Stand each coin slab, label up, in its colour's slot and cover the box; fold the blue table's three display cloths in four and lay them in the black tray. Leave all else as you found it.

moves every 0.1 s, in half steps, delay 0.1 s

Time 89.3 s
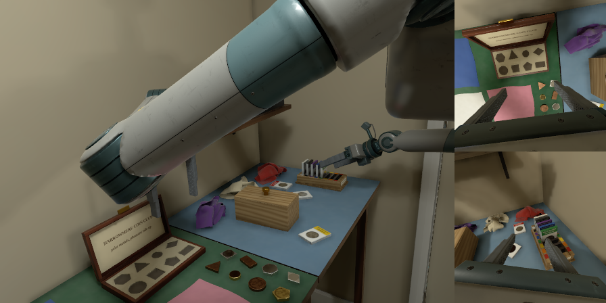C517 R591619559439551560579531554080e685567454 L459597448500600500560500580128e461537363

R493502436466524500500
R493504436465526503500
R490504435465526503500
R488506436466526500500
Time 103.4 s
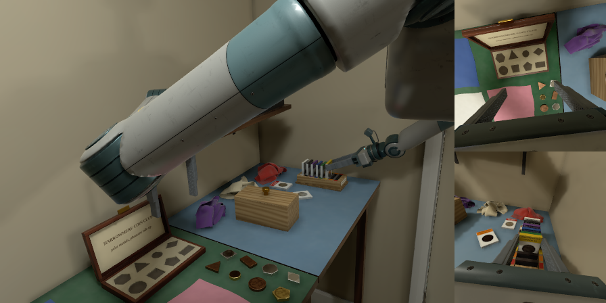C517 R598627578426542552558500582059e691541496 L459597448500600500560500580128e461537363

R501510497
hold
hold
hold
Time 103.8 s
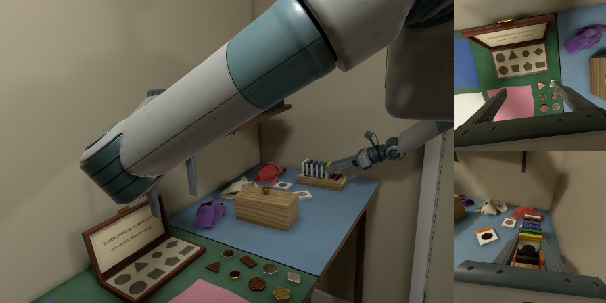C517 R598629578426542552558500582059e690542496 L459597448500600500560500580128e461537363

hold
R499498498500500500517
hold
hold
hold
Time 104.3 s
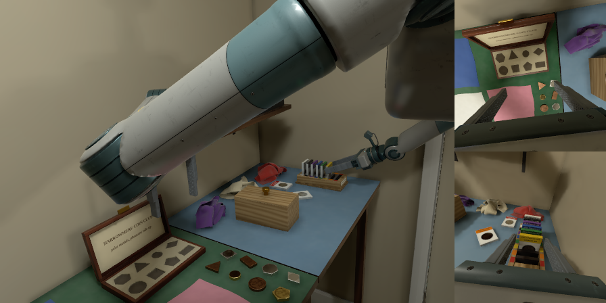C517 R598629578426542552558500582076e690542496 L459597448500600500560500580128e461537363

hold
hold
hold
hold
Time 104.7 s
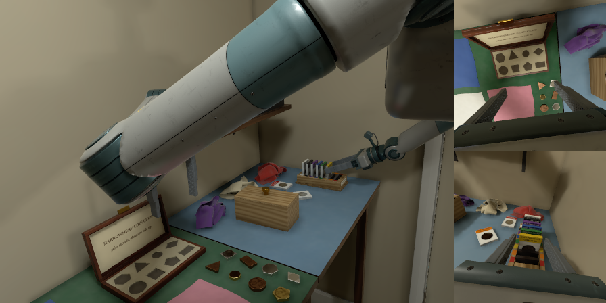C517 R598629578426542552558500582076e690542496 L459597448500600500560500580128e461537363

R502482495
R505468492
R508448482
R508438476499498498500
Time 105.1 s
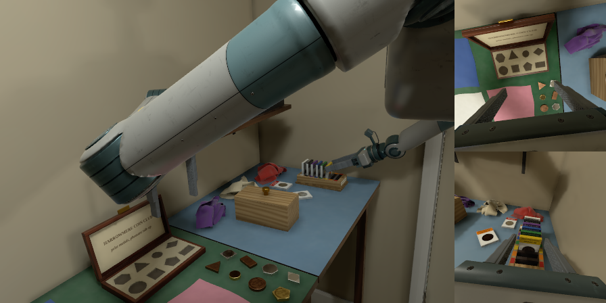C517 R599626578426542552558500582076e691541496 L459597448500600500560500580128e461537363

R504448471497496486500
R499468470494492474500
R496486467493488466500
R495496464492486462500
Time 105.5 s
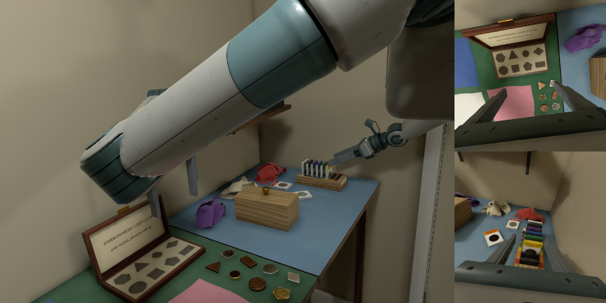C517 R599619573429550549555497583076e698535494 L459597448500600500559500580128e461537363

R493500460491486461500
R494504457491486459500
R492504458491486459500
R492506458491486459500
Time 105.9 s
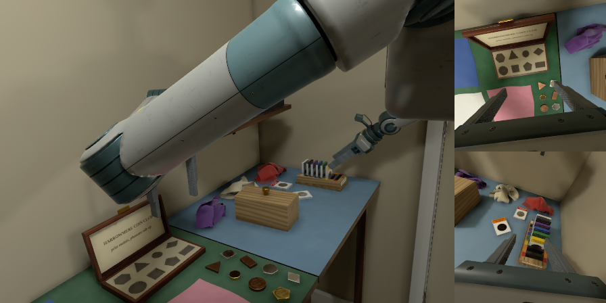C517 R598619567439568540547489588076e699528499 L459597448500600500560500580128e461537363

R491508459489486461500
R489510461489486461500
R488512464489486461500
R487512466491486459500e447500551
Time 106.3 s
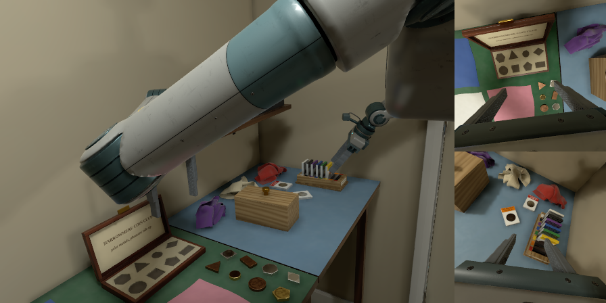C517 R596621561454583531536485592076e694521508 L459597448500600500560500580128e461537363

R488512468491488459500e443516541
R487514471491488459500e439534532
R485514473491486459500
R484516474489486459500
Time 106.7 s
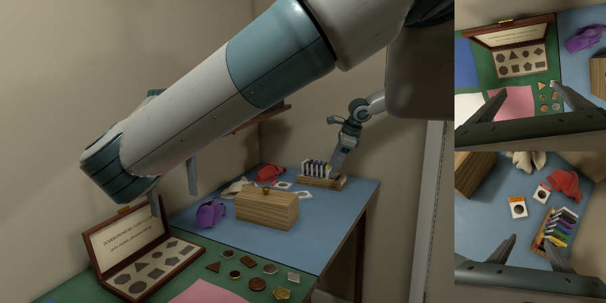C517 R594624556474593524526483595076e686523516 L459597448500600500560500580128e461537363

R482518475489486459500
R481520477489486461500
R479520478491486461500
R477518479491486461500
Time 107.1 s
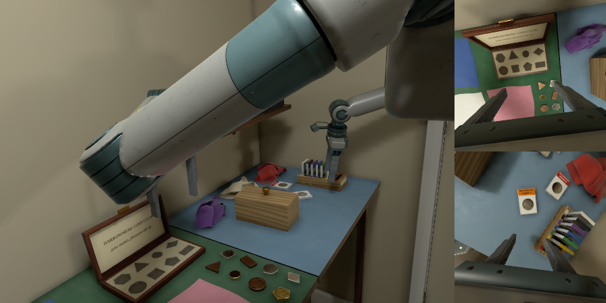C517 R590628552495599516514485598076e673532519 L459597448500600500560500580128e461537363

R478518481491488459500
R478516483491488459500
R479516484491488459500
R477516485491486461500
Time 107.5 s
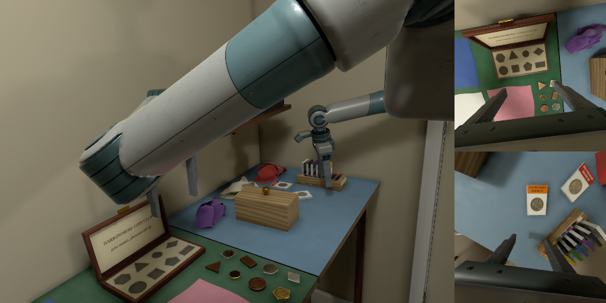C517 R587632550517598510503489599076e657543521 L459597448500600500560500580128e461537363

R465522486492488462500
R448528488493488466500
R431532492494490468500
R419534501495490470500
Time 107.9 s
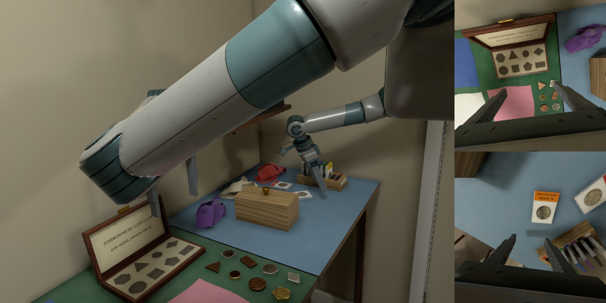C517 R580636548538592507494495600076e637550521 L459597448500600500560500580128e461537363

R417528508496492478500
R421522513499494485500
R428512515
R436506516
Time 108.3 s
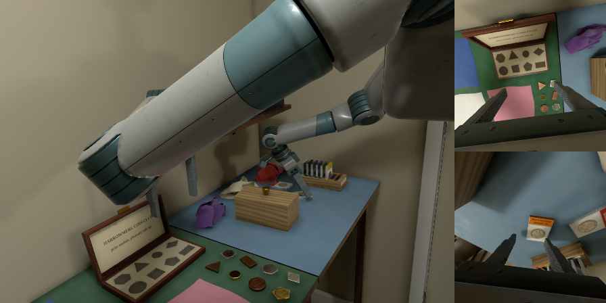C517 R566642550549587505489500599076e611554518 L458597448500600500560500580128e461537363

R446502516
R458500514
R475500507
hold
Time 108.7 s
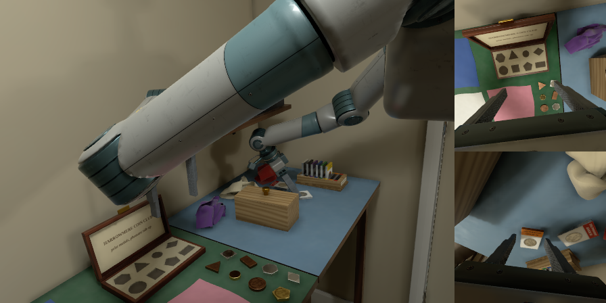C517 R557642553550587506489500599076e597553516 L459597448500600500560500580128e461537363

hold
hold
hold
hold
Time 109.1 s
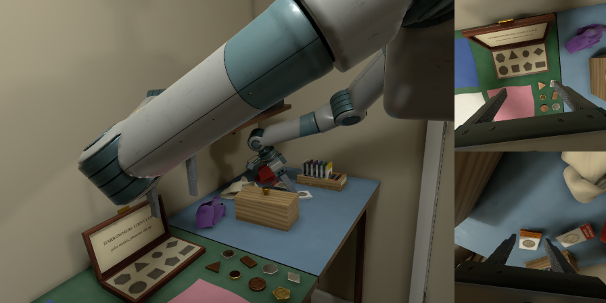C517 R556642553549587506489499599076e595553515 L459597448500600500560500580128e461537363

hold
R501500497
hold
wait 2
R502510499
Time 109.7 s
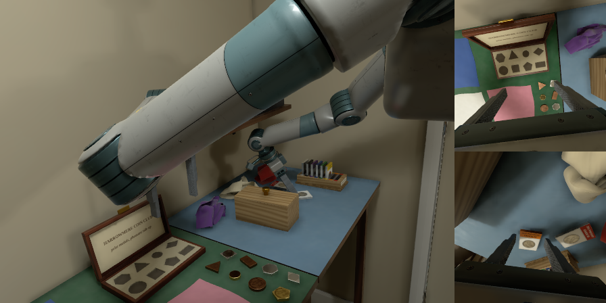C517 R556643553549587506489499599076e595553515 L459597448500600500560500580128e461537363

R502520499
R502518499
hold
R501500497500500500500
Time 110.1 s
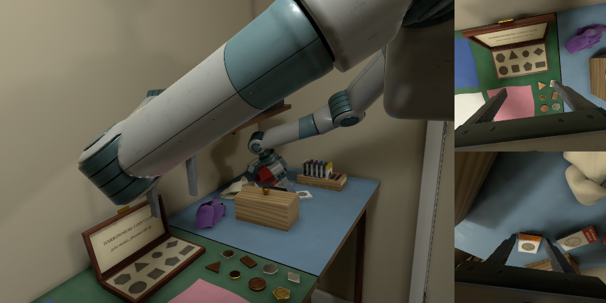C517 R556646553549587506489499599076e593553514 L459597448500600500560500580128e461537363

R501498497
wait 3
R501498497500500500494
hold
R501498497500500500494
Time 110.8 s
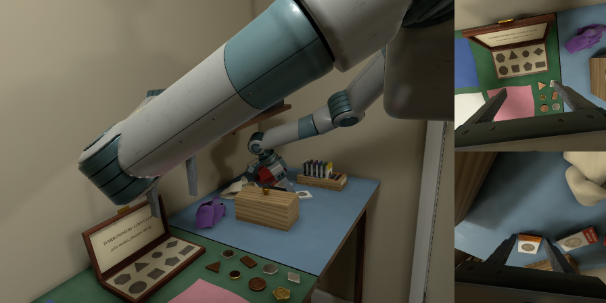C517 R556646553550587506489499599072e593553514 L459597448500600500560500580128e461537363

R501496497
R501496497500500500494
hold
R501496497500500500494
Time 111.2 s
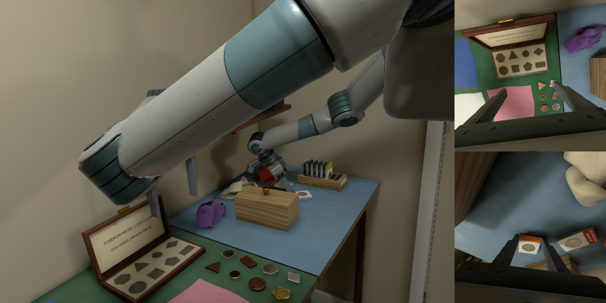C517 R556646553550587506489500599060e593553514 L459597448500600500560500580128e461537363

hold
R501498497500500500494
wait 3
R505492496
R512484493
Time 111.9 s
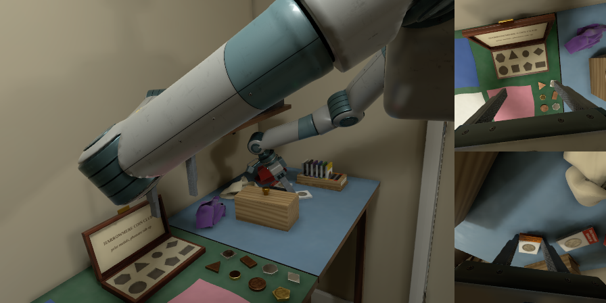C517 R556646553550587506489500599059e593553514 L459597448500600500560500580128e461537363

R528478489
R544474481
R565472475
R577472471501502502500
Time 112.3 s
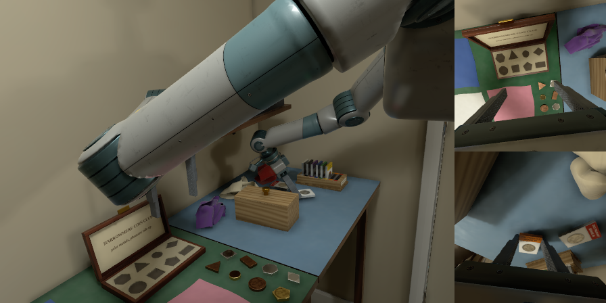C517 R559643552550587506489499599059e599554515 L459597448500600500560500580128e461537363

R575472471503506514500
R566468472506510526500
R557460476507514534500
R552456480508516538500
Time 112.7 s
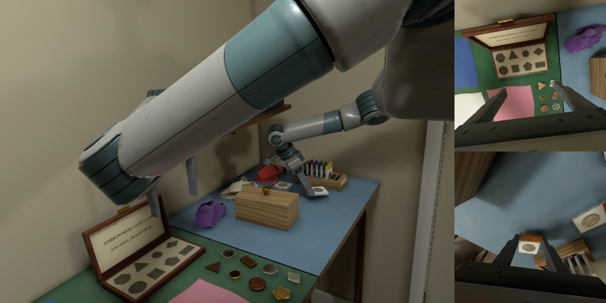C517 R571639547543590507491496600059e621555518 L459597448500600500560500580128e461537363

R549456488509516539500
R545458494509514539500
R536462499509514539500
R527468503509514539500
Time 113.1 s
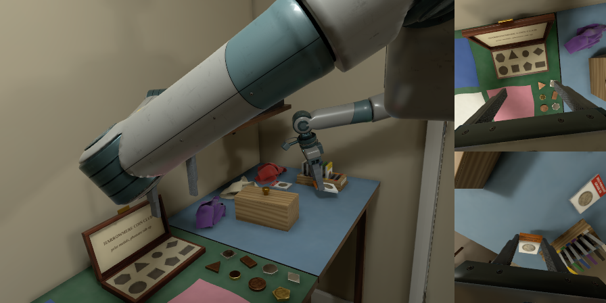C517 R580632545522597509502490599059e646549519 L459597448500600500560500580128e461537363

R523472504509514539500
R522472507511514539500e597442495
R523472510511514541500
R524470512509516541500
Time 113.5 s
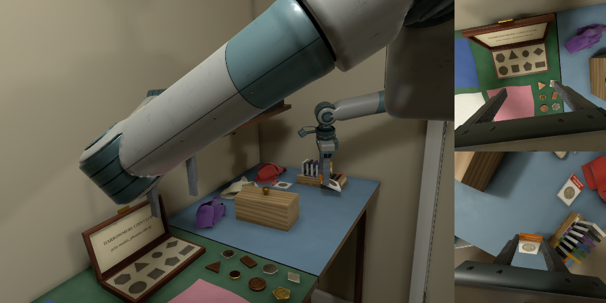C517 R585627546500599514513486598059e665541518 L459597448500600500560500580128e461537363

R524470512509514541500
R523470515509514539500
R521472516511514539500
R522474517511514539500
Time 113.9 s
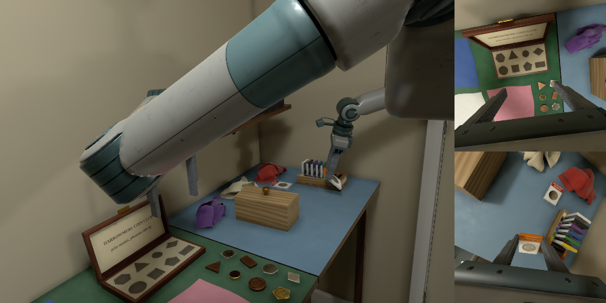C517 R589623548478595521525484595059e681528516 L459597448500600500560500580128e461537363

R520474518509514541500
R521474522509514541500
R526474529511514541500
R533474536511514541500
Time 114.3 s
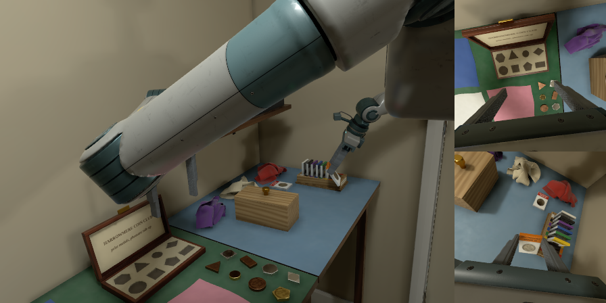C517 R592619552459586529537487592059e692521510 L459597448500600500560500580128e461537363

R537476546511516539500
R539478551511516539500
R537482557511516541500
R536486559511514541500
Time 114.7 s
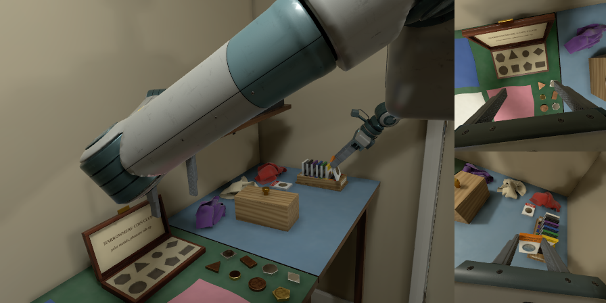C517 R598615559443573538548491588059e701522500 L459597448500600500560500580128e461537363

R533490558511514541500
R527494554510514537500
R514510542508512527500
R501524532
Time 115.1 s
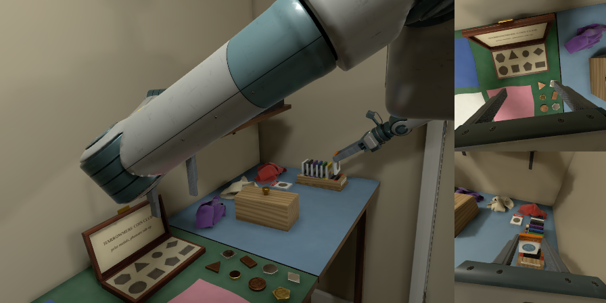C517 R603614570431555547556498583059e703527493 L459597448500600500560500580128e461537363

R491530521
R489526511
R493514503
hold
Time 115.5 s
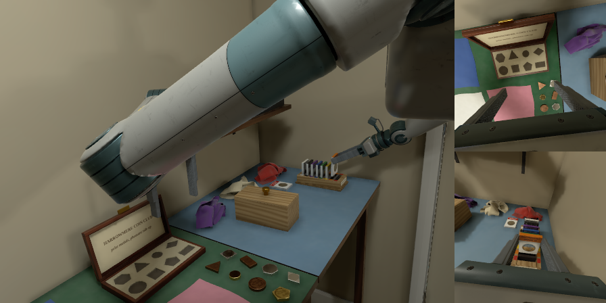C517 R603619574429549551558500581059e699534492 L459597448500600500560500580128e461537363

hold
R501498497
hold
hold
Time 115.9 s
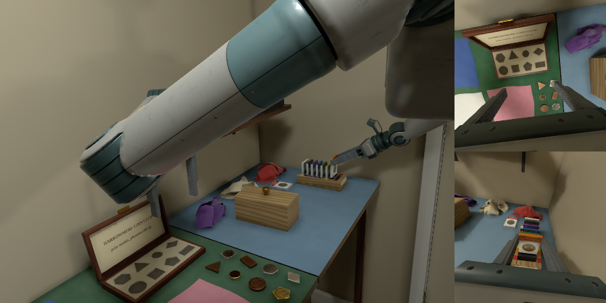C517 R603620575430550551559500581059e699534493 L459597448500600500560500580128e461537363

R499498498
R499502498
R501506497
R502508499
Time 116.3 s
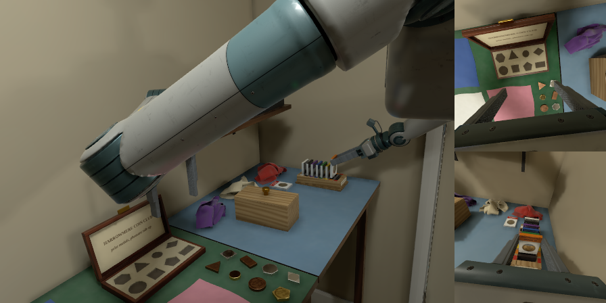C517 R603620575430550551558500581059e698535493 L459597448500600500560500580128e461537363

R502510499
R501510497
R500510496
R499506498
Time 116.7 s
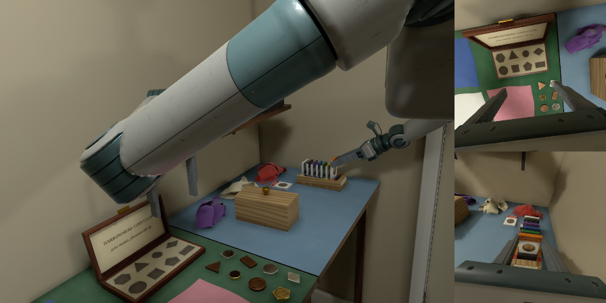C517 R603622575429550551558500581059e697536493 L459597448500600500560500580128e461537363

R499502498
hold
hold
hold
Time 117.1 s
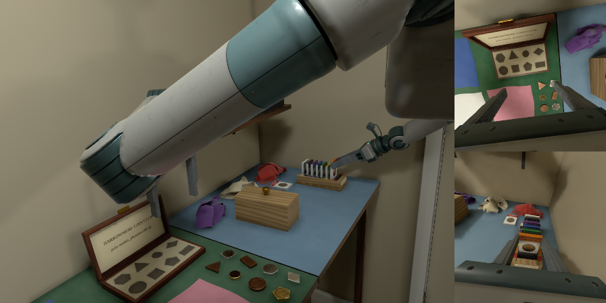C517 R603623575430550551558500581059e697536493 L459597448500600500560500580128e461537363

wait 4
R501498497
R501502497
R501508497
R499514496
R499518496
R501518497
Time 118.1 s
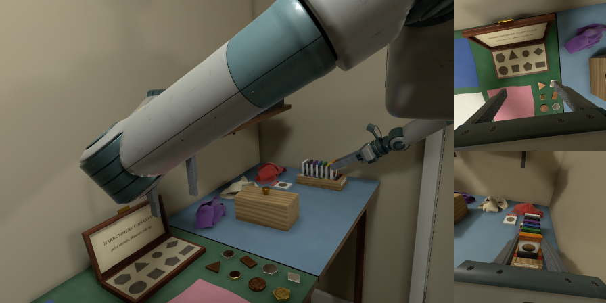C517 R603625575429549551558500581059e696537493 L459597448500600500560500580128e461537363

R501514497
R501510497
hold
hold
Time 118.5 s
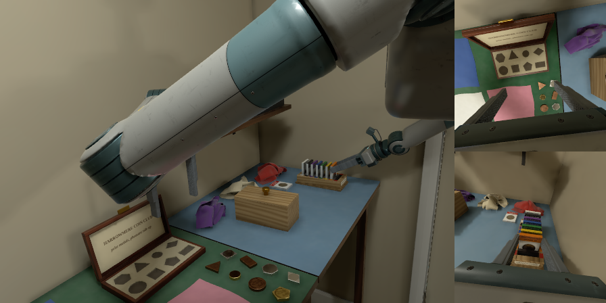C517 R603628575430549551558500581059e694539493 L459597448500600500560500580128e461537363

hold
hold
R499498498500500500517
hold
hold
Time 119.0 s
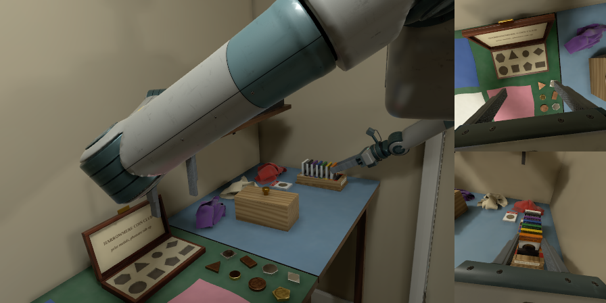C517 R603629575430550551558500581059e694539493 L459597448500600500560500580128e461537363

R500496496
hold
hold
hold
R503484497
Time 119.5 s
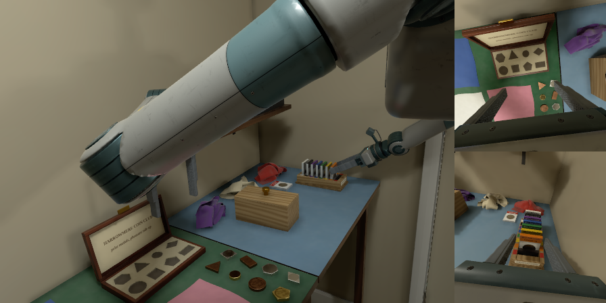C517 R602629575430550551558500581076e694539493 L459597448500600500560500580128e461537363

R504468494
R503448486
R496436474499500498500
R474444454493500488500
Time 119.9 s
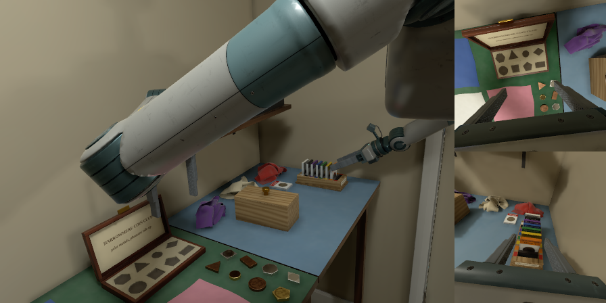C517 R603623574430550551559500581076e697537493 L459597448500600500560500580128e461537363

R449460434485498478500
R425480422480498471500
R412496422479498467500
R403512439477500468500
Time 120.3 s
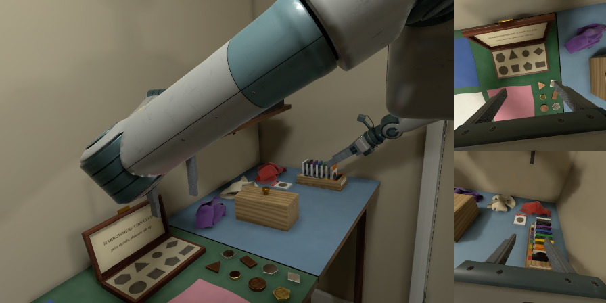C517 R594617563437562546558500581076e700535490 L459597448500600500559500580128e461537363

R402524458476500466500
R406536485477498468500
R410544507479498467500
R416552522480498469500
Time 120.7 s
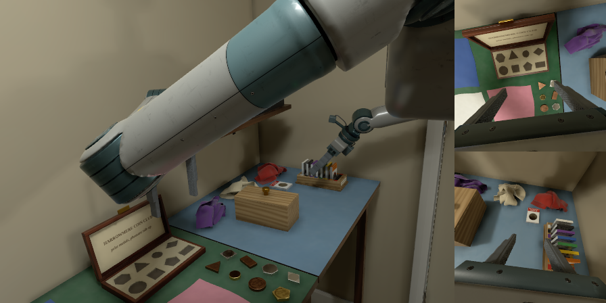C517 R577622558450579536558500581076e687543499 L459597448500600500560500580128e461537363

R420552531480498471500
R424550536481498473500
R428544541482500477500
R435536542487500483500
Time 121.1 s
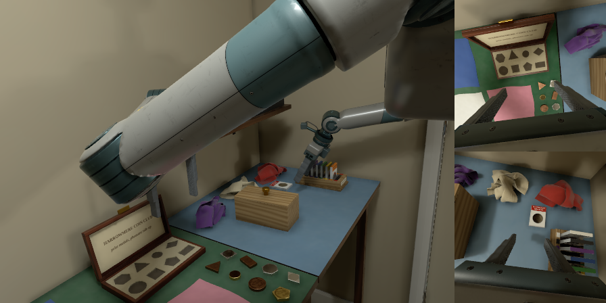C517 R563632564464590526557500582076e665549510 L459597448500600500560500580128e461537363

R446528542
R454524543
R460522546
R461520549
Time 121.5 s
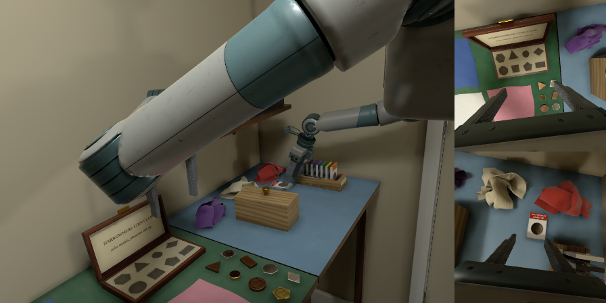C517 R554638572469593521557500582076e647554515 L459597448500600500560500580128e461537363

R464518550
R469516542
R476512533
R486506518
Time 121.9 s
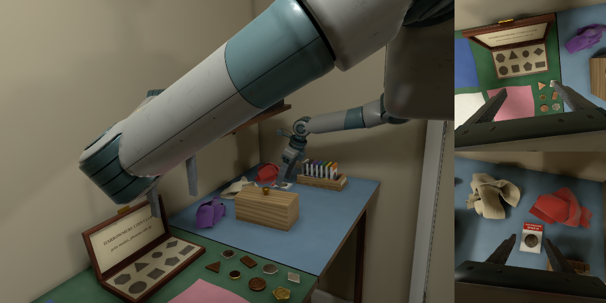C517 R548642581469593521557500582076e636555516 L459597448500600500560500580128e461537363

hold
hold
hold
hold
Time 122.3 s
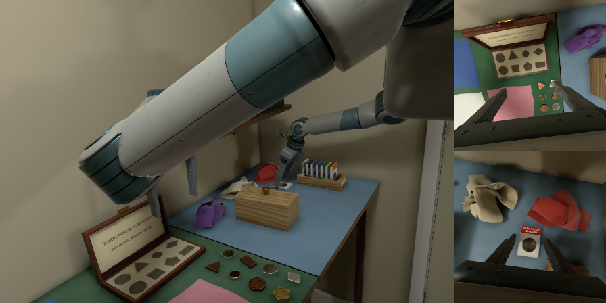C517 R547642582469593522557500582076e632555517 L459597448500600500560500580128e461537363

hold
R499504498
R499512498
R499516498
R497516499
